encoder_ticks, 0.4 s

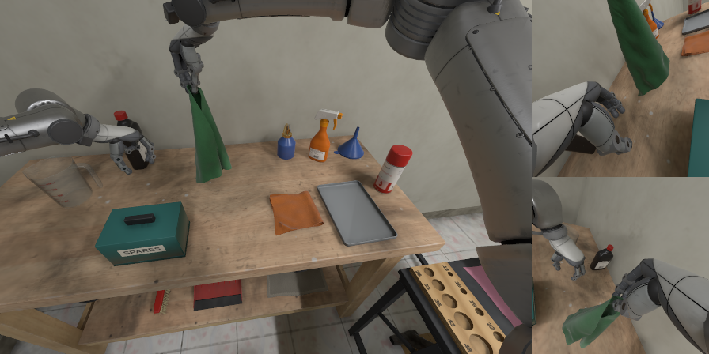R joints 115 35 -87 82 98 -55 35, 713 96 536, 0 0 -100, 77 64 0, 0, tips 18 45 133, 25 60 135, 7 59 134, -11 47 61. L joints 72 75 -71 107 88 -47 10, 683 294 333, 0 0 -100, -77 64 0, 50, tips 13 -18 134, 25 -84 135, 7 -84 136, -11 -44 72. Torso joints 750. Base. Head -8 42. Camera 140 -9 734, 73 -10 -67, -14 -99 0
3354,2442,1055,2981,3168,1425,2450,0,18,45,133,25,60,135,7,59,134,-11,47,61,2871,2907,1243,3265,3054,1511,2156,50,13,-18,134,25,-84,135,7,-84,136,-11,-44,72,750,0,0,2048,1958,2526

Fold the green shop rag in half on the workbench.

3410,2440,1013,2992,3127,1373,2638,0,17,47,132,25,58,134,7,57,133,-11,47,61,2871,2907,1243,3265,3055,1511,2156,50,13,-18,134,25,-84,135,7,-84,136,-11,-44,71,750,0,0,2048,1958,2526
